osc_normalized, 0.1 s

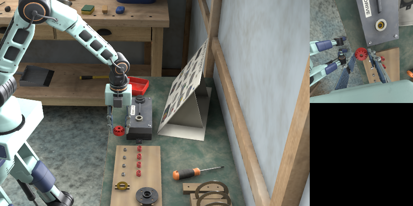R 415 158 80, -1 0 -100, 97 23 -1, 45. Base. Camera 799 -1054 1051, -16 81 -56, 98 22 3

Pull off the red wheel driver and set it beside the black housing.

[-0.001, -0.003, -0.086, 0.000, 0.000, 0.000, 0.49, 0.000, 0.000, 0.000]
